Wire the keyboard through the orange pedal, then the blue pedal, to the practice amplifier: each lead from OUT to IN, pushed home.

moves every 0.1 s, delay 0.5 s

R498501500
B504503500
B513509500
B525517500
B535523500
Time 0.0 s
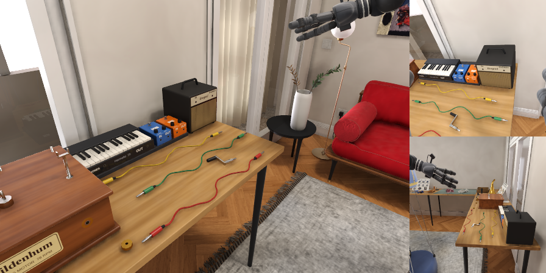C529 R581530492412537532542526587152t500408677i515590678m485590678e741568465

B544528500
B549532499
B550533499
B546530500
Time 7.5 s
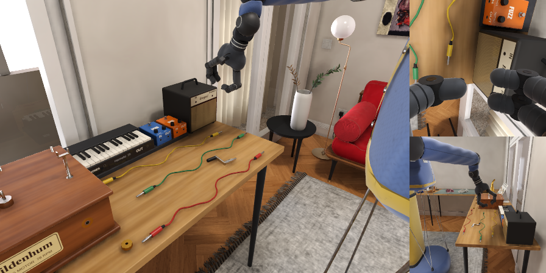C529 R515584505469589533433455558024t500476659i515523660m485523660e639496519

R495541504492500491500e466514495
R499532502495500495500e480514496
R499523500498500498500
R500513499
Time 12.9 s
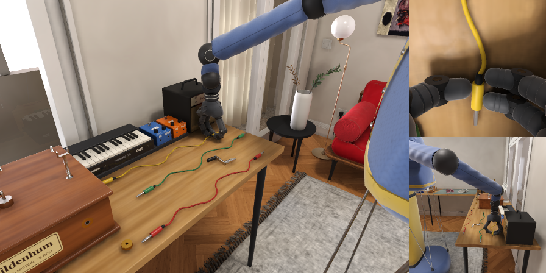C529 R510645512505600501434503575011t500482659i515516660m485516660e601510515

Ri500494499
Ri500498499
Rt500508496i500495497m500495498
Rt500515492i500490494m500490495
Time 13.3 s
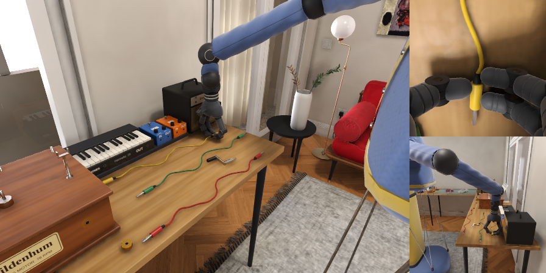C529 R510645512505600501434503575009t500482659i515511661m485515660e601510515

R501499499t500520488i500486490m500486492
R500493499500499500500i500485491m500486493
R500485499500497500500
R500476498501495502500
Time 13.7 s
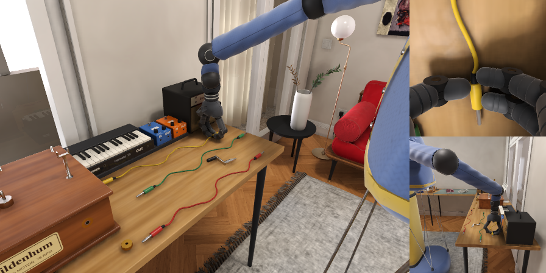C529 R510645512505600501434503575008t500481659i515508660m485515660e601510515

R500469496502493503500m500485492
R500459493506489506500t500518489e521477507
R500453491509484509500e531473508
R499454488512480511500e536476507
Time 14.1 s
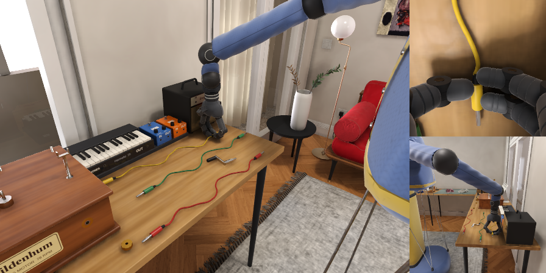C529 R510644512505600501433503574004t500484658i515508660m485514659e602509515

R498461486513479510500e532481505
R496471485512477507500e520486502
R493479486510475503500
R491488486509474500500
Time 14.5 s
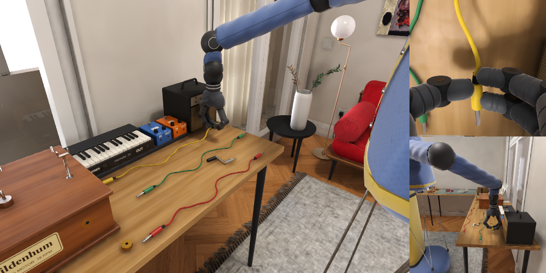C529 R510631511500600506426496567004t500484658i515508660m485514660e608502518

R491492486508474497500
R491497485507473495500
R490500486506473494500e487495499
R490506487504474492500e481493499
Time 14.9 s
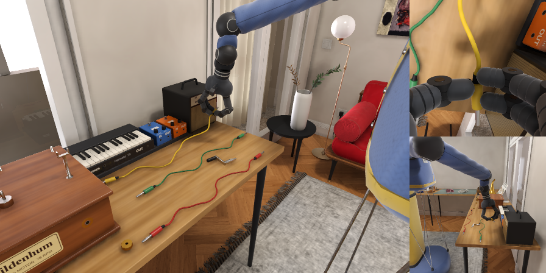C529 R509614506482596521411475538004t500485658i515508661m485514660e620494520

R490510488503475491500
R490516488502475489500
R491523489501476487500
R491531491499478484500
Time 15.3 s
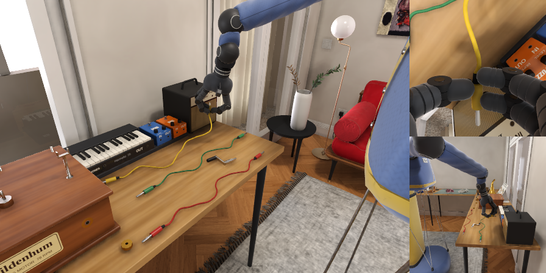C529 R505610501476594524403476498004t500485658i515508661m485514660e619492520

R492537493497480482500e448510488
R489538497496483484500e448510486
R486533502496486487500
R486524507498491491500
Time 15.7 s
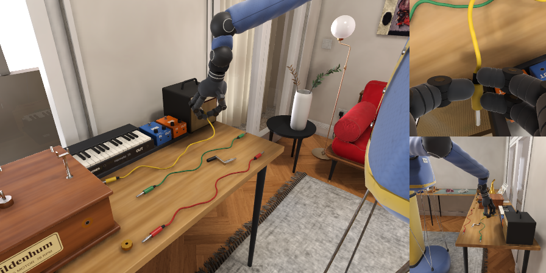C529 R501614496480596521409490460004t500485658i515508661m485514660e609491519

R487513509499495496500
R493505506500498499500
hold
R500500499
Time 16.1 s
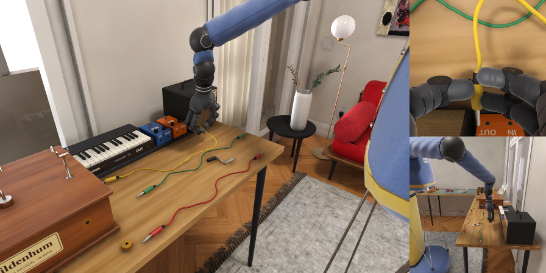C529 R497629493498599514424508435004t500485658i515508661m485514660e588495514

hold
hold
R498500500500501500500
R497500501500503500500
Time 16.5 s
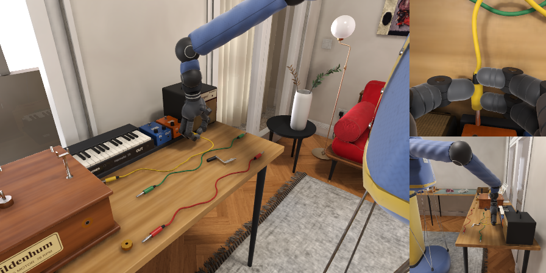C529 R492636497506599511432512428004t500485658i515508661m485514660e578499510

R496500502500503500500
R495500502500503500500
R495499502500503500500
R495499502500503500500
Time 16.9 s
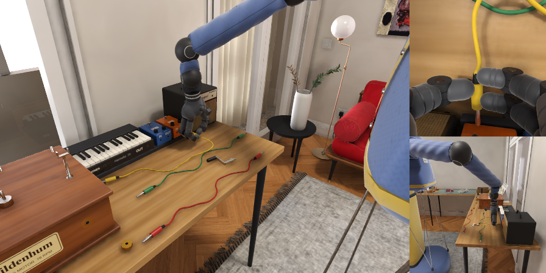C529 R491636497506599511432512428004t500485658i515508661m485514660e578499510

R496500502
R496500502501501500500
R496500503
R496499503
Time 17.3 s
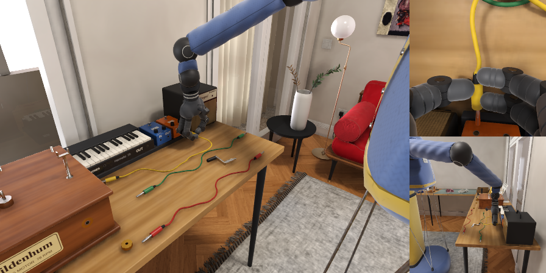C529 R490636498506599511429512431004t500485658i515508661m485514660e577499510

R497500502500500500500
R496500503i500483490
R496500503
R496500502
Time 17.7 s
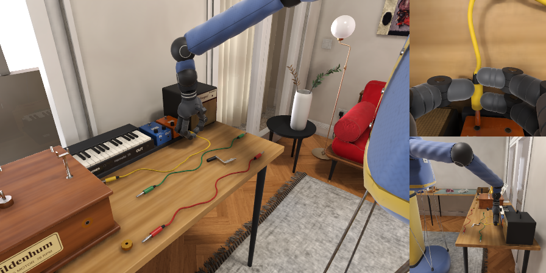C529 R488636499507599511427512433004t500485658i515508661m485514660e575500509

R498500501
hold
R499500500
hold
